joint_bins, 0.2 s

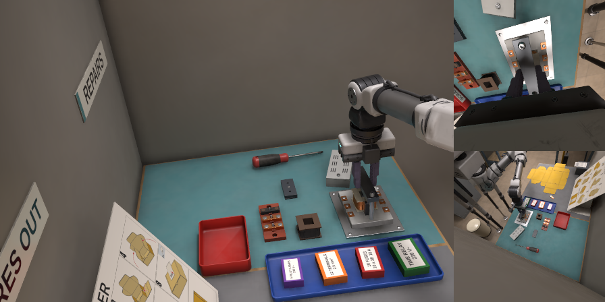R joints -56 110 87 135 -106 -78 -168, 566 -80 91, 0 0 -100, -100 0 0, 26. Torso joints 624. Base. Camera 846 821 785, 2 -85 -53, -99 6 -13

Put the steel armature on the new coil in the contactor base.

129 127 131 128 131 129 127 46 128 128 128 128
